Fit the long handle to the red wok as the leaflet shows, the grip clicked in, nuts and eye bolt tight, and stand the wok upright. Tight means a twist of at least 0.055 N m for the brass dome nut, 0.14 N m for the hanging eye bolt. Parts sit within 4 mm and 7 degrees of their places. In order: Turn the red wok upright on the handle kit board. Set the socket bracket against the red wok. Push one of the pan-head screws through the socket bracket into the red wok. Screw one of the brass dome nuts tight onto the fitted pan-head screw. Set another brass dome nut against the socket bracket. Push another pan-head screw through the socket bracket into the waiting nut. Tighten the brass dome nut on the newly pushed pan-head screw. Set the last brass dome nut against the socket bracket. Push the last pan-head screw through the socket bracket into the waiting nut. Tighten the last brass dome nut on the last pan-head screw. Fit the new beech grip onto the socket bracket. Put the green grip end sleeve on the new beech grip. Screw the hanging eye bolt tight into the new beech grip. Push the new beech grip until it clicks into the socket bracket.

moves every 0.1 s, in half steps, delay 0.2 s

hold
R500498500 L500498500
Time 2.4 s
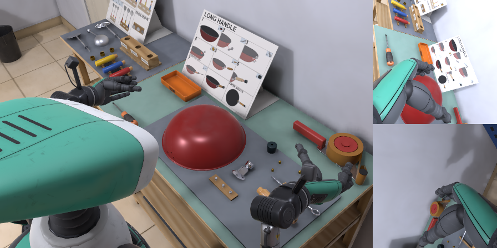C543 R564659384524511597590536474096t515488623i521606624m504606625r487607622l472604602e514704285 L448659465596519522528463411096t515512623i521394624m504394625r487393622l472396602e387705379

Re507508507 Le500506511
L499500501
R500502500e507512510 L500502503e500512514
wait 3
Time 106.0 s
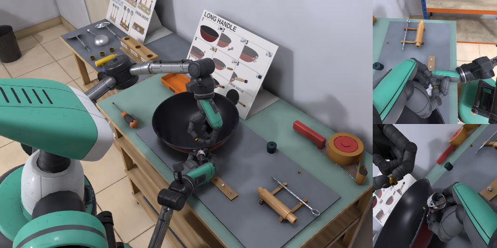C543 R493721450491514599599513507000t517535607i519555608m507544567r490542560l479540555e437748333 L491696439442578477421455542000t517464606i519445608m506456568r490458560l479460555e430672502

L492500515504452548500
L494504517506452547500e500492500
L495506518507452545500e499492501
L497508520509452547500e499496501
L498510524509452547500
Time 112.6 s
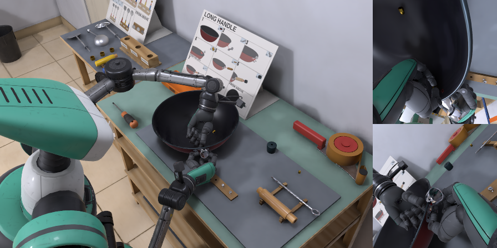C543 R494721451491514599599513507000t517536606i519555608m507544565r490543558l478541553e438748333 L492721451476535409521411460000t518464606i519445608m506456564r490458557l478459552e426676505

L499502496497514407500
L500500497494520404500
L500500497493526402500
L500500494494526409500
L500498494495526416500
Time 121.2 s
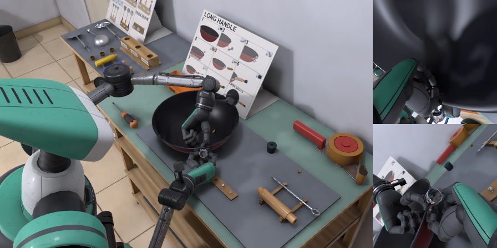C543 R494721451491514599599513507000t518536606i519555608m507544565r490543558l478541553e438748333 L493720451507538408569431477000t518464607i519444608m507457573r490460566l479461560e424683506

L500500500504518455500t501492496i502509495e468492519
L500500500507534414500t501492496m500500497r500500497l501500497
L500500500507542394500t501491496i501509495m500500497r500500497
L500500500507544391500m500500497l501499498
L503500500509544390500m500500497r500500497l500500498e407508527
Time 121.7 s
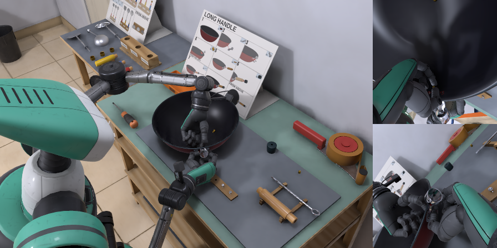C543 R494721451491514599599513507000t518536606i519555608m507544565r490543558l478541553e438748333 L493721451507538408530411466000t518464606i520445608m507456570r490460562l479461556e413683511

L503500497509544390500
L502500496507544394500t501491495m500500497r500499497l500500498
L502498496507542397500
L502498496506536407500
L502498496504532419500m500499498r500499498l500499498
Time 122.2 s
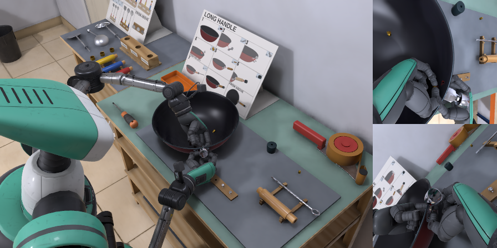C543 R494721450491514599599513507000t518536606i519555608m507544565r490543558l478541553e438748333 L494721451506538408438429467000t518464606i521446608m507456566r490460559l479460554e394685516

L501498499503528431500e482542492
L501500499501518455500
L501502499499506482500r499498499l500499499
L501500499
hold
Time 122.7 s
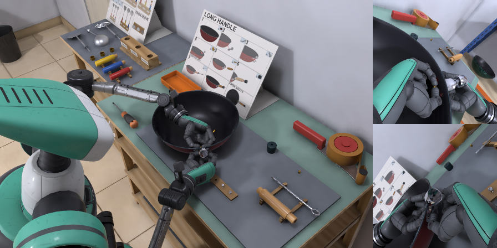C543 R494721451491514599599513507000t518536606i519555608m507544565r490543558l478541553e438748333 L494721451506538408402487488000t517464606i521446608m507455563r490459556l478459551e386692515

Lt501493496i499508495
Lt501497499i500503499
Lt501500500i501500500r500501500
Lt500501500i502499500
Lt500502500i501497500
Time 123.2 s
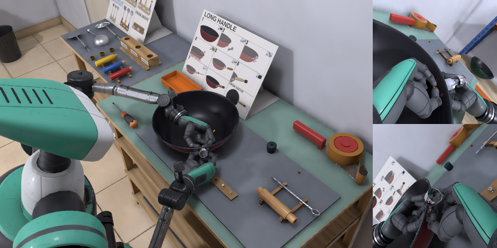C543 R494721450491514599599513507000t518536606i519555608m507544565r490543558l478541553e438748333 L494721451507538408401489488000t517464606i519446608m507455563r490457556l478458551e385693515

Lt500503500
Lt500504500i500495500
Lt500502500i500495501
Lt500499500i500495501
hold
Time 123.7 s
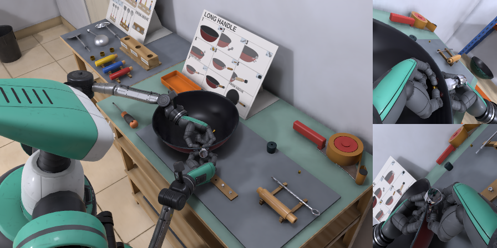C543 R494721451491514599599513507000t518536606i519555608m507544565r490543558l478541553e438748333 L494721451507537408401489488003t518468606i521444607m507455563r490458556l478458551e385693515

L499500499500500503500t500499500i500497501
L499500499499490525500
L497500497497480552500
L499502499494474566500
L499504499493468580500i500499501
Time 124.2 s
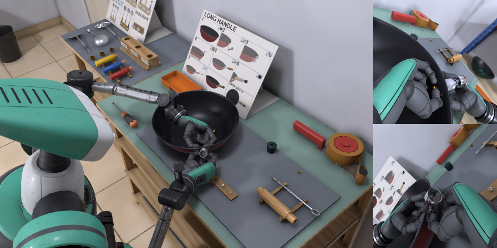C543 R494721451491514599599513507000t518536606i519555608m507544565r490543558l478541553e438748333 L494720451507538408403482485004t518467606i521440608m507455563r490458556l478458551e386692515

L499502499493462595500
L499502499494458605500i500500501
L497502497494458610500
L499502496492458612500
L499500496491456613500e601490470
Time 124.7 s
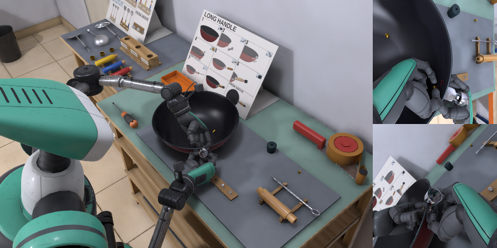C543 R494721451491514599599513507000t518536606i519555608m507544565r490543558l478541553e438748333 L494721451508537407450421464004t518467606i521440608m507455563r490458556l478458551e396688515

L499500496491456613500
L499498496491458610500
L497498497493470583500
L497498497496486539500
hold
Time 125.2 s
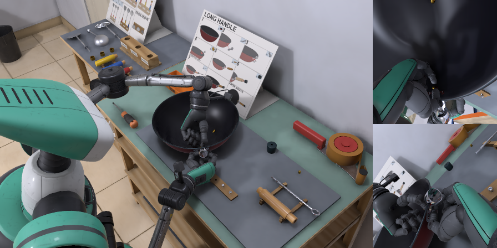C543 R494721451491514599599513507000t518536606i519555608m507544565r490543558l478541553e438749333 L493720451508538408554421472004t518467606i521440608m507455563r490458556l478458551e421687507

hold
hold
Lt500498500i498501500m499501511r500502510l501503509
L501498499t500495500i498505500
hold
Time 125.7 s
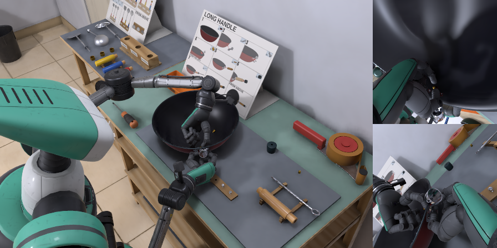C543 R494721451491514599599513507000t518536606i519555608m507544565r490543558l478541553e438748333 L493720451507538408568431477004t518467606i521440608m507455563r490458556l478458551e424687505

Li500505500m500500503r500500503
Lt500501499i500502498
L500500497502502493500t501497497i501505496m500500498r500500499l500499499
L500500497504518455500t501493496i501508495m500500497r500500497l501500497
L500500500505534415500t501492496m500500497e438494534
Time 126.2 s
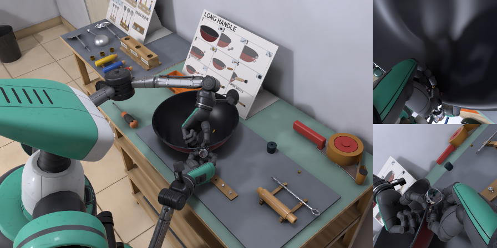C543 R494721451491514599599513507000t518536606i519555608m507544565r490543558l478541553e438748333 L493720451507537408568431477000t517464606i519444608m506457574r490460566l479461560e425687505

L501500501507542394500t500492496i501509495m500500497r500500497l501499497
L501500501509544390500m500500497r500500497l501499497
L500500500509544390500m500500497
L501500499509544393500i502509495m500500497r500500497l500500498
L501498499507542394500
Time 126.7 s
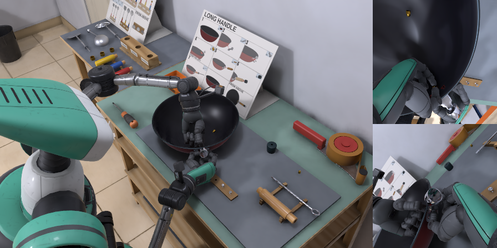C543 R494721451491514599599513507000t518536606i519555608m507544565r490543558l478541553e438748333 L494721451507537408487408462000t518464606i519445608m506457569r490460561l479460555e409687512

L503498497507542397500m500500497r500499497l500500498e426502509
L503498497506536407500
L503498497504532419500m500500497r500499498l500499498
L501498499504528428500e478544491
L503500500503516453500
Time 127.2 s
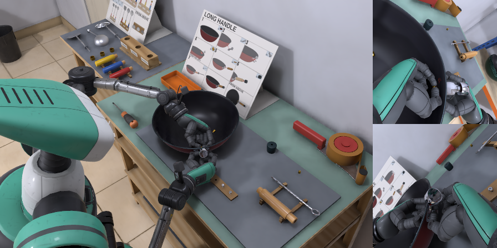C543 R494721451491514599599513507000t518536606i519555608m507544565r490543558l478541553e438749333 L494721451506538408410462478000t517464606i519445608m506456565r490459558l479460552e388689516

Lm500499499r500499499l500499499
L500498500500502497500
Rt502503498i501495497
Lt501491495r499498499
Lt501493496i501507496r500499500
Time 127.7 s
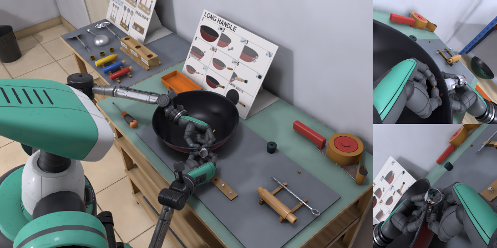C543 R494721451491514599599513507000t518536606i519555608m507544565r490543558l478541553e438749333 L494720451507538408401489488000t517464606i519445608m506456563r490458556l478458551e385695515

Lt500497499i500503499
Lt500501500i500499500r500501500
Lt500501500r500501500
L500500500t500502500i500497500
Lt500503500i500497500
